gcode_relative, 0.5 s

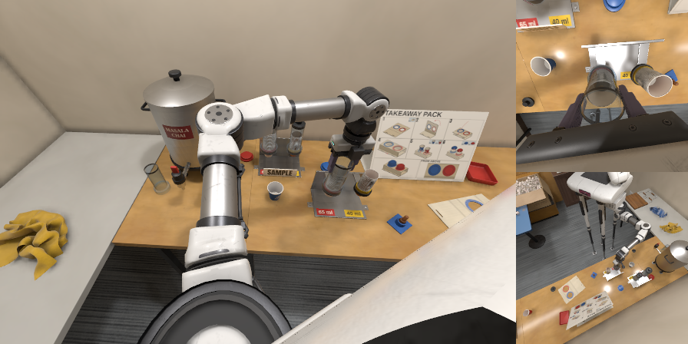R 519 -477 228, 0 0 -100, -36 -93 0, 59. Base. Camera 241 -36 702, 60 -30 -74, -45 -89 0

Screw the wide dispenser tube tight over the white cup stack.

G91 G1 X0.6 Y-0.1 Z1.0 A0.1 B0.4 C-61.5 S53.3
